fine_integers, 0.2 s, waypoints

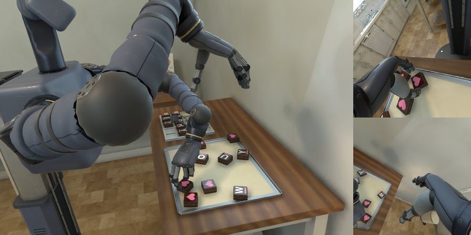R 489 -141 408, 0 0 -100, 100 0 0, 96, tips 15 -12 123, 21 106 124, 4 106 125, -13 107 122, -28 104 102. L 382 -19 51, 0 0 -100, 65 76 0, 53, tips 15 -13 124, 23 -80 125, 7 -81 126, -9 -40 66, -21 -39 60. Camera 374 -742 601, 1 91 -41, 99 -5 -10
48874,-14144,40762,-22213,-22210,1,9600,1493,-1202,12307,2112,10564,12424,394,10632,12533,-1256,10667,12163,-2815,10435,10223,38217,-1936,5103,-10881,-29450,-32,5255,1474,-1307,12428,2348,-8047,12508,685,-8076,12568,-950,-3997,6629,-2086,-3916,5964

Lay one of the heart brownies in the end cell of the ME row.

48899,-14123,40754,-22216,-22203,5,9600,1492,-1200,12307,2112,10562,12425,393,10631,12533,-1256,10666,12164,-2816,10434,10224,38233,-1942,3690,-10877,-29453,-30,4559,1475,-1807,12428,2348,-7847,12508,585,-7776,12468,-950,-3997,6529,-2086,-3916,5864
